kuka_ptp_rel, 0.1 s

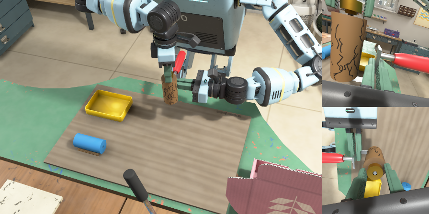R joints 131 3 -90 79 -73 94 -35, 474 48 241, -1 0 -100, 94 35 -1, 36. L joints 61 51 -56 119 139 -28 102, 418 45 153, 10 -99 0, -99 -10 2, 5. Torso joints 433. Base. Camera 1274 377 991, -63 -29 -72, -35 93 -7

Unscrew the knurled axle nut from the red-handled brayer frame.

R: PTP_REL {A1 0.67, A2 0.02, A3 -0.84, A4 0.08, A5 0.74, A6 -0.79, A7 11.77}
L: GRIP(0.0)
